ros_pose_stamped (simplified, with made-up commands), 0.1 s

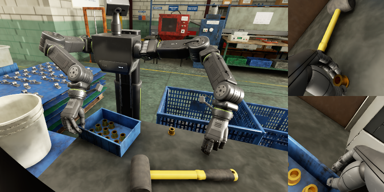R 609 110 52, 1 18 -98, 100 -6 0, 6, tips 12 30 105, 18 47 106, 3 49 105, -10 49 102, -23 51 92. L 516 567 21, -9 3 -100, -96 26 9, 22, tips 13 -22 104, 20 -56 105, 5 -57 105, -8 -34 53, -17 -33 48. Camera 940 447 424, -84 -24 -48, -29 96 3
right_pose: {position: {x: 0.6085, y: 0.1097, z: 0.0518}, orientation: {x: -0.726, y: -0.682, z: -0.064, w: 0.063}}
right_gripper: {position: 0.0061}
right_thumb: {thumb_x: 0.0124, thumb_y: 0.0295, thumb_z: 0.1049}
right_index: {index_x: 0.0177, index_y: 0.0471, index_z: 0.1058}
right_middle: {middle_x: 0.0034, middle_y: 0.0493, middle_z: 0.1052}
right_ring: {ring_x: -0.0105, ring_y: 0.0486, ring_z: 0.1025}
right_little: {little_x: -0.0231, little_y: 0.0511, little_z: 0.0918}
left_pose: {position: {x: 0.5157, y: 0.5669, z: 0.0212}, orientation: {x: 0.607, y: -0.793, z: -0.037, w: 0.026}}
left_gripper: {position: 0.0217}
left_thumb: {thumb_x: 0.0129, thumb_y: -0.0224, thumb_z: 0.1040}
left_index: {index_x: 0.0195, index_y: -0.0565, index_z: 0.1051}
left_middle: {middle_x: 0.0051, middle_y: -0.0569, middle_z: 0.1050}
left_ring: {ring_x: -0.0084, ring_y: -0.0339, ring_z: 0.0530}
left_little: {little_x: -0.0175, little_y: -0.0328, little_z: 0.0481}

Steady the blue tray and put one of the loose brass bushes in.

right_pose: {position: {x: 0.6090, y: 0.1098, z: 0.0518}, orientation: {x: -0.726, y: -0.682, z: -0.064, w: 0.063}}
right_gripper: {position: 0.0000}
right_thumb: {thumb_x: 0.0124, thumb_y: 0.0305, thumb_z: 0.1044}
right_index: {index_x: 0.0177, index_y: 0.0419, index_z: 0.1058}
right_middle: {middle_x: 0.0034, middle_y: 0.0443, middle_z: 0.1052}
right_ring: {ring_x: -0.0105, ring_y: 0.0426, ring_z: 0.1025}
right_little: {little_x: -0.0231, little_y: 0.0461, little_z: 0.0918}
left_pose: {position: {x: 0.5160, y: 0.5670, z: 0.0205}, orientation: {x: 0.607, y: -0.793, z: -0.037, w: 0.026}}
left_gripper: {position: 0.0065}
left_thumb: {thumb_x: 0.0138, thumb_y: -0.0330, thumb_z: 0.1012}
left_index: {index_x: 0.0192, index_y: -0.0520, index_z: 0.1041}
left_middle: {middle_x: 0.0052, middle_y: -0.0516, middle_z: 0.1033}
left_ring: {ring_x: -0.0084, ring_y: -0.0339, ring_z: 0.0514}
left_little: {little_x: -0.0172, little_y: -0.0328, little_z: 0.0463}
